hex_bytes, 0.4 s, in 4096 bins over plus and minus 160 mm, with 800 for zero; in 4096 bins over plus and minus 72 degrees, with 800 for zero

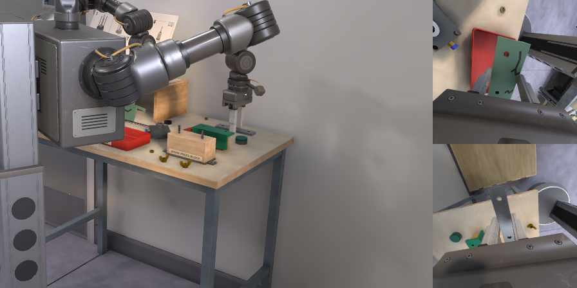R 93 509 1712, 1 100 0, -51 0 -86, 27. L -279 505 1914, -21 91 -36, -48 -41 -77, 55. Base. Camera 649, 2 32 95, 100 -7 0

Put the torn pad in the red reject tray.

800800800800800800FFF6636C7AD67AB8027FC97C800800800
